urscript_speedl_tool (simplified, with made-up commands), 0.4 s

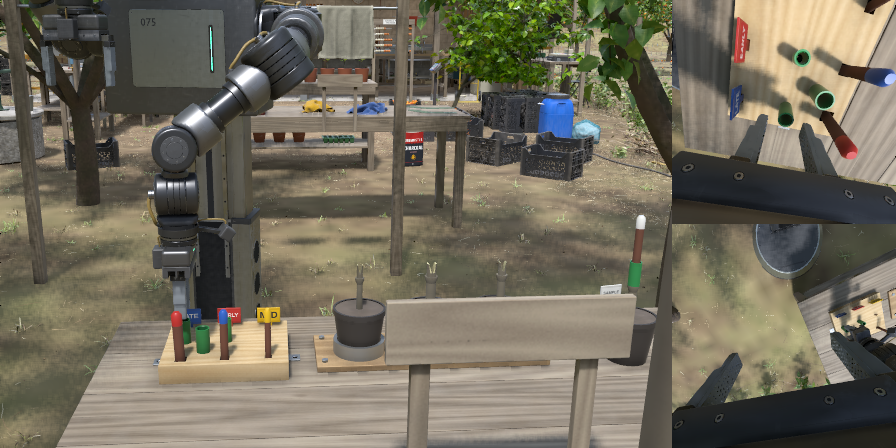R -494 102 1439, 0 100 0, 99 0 -13, 110. L -273 487 1227, 0 100 0, 8 0 -100, 40. Base. Camera 588, 0 26 97, 100 0 0

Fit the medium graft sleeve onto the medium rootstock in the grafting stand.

right: speedl(in_tool([0.000, 0.000, 0.000, 0.00, 0.00, 0.00]), a=5)
right: rq_move(0)
left: speedl(in_tool([0.005, 0.004, 0.053, 0.00, 0.00, 0.00]), a=5)
left: rq_move(162)
set_base([0.000, 0.000, 0.000])
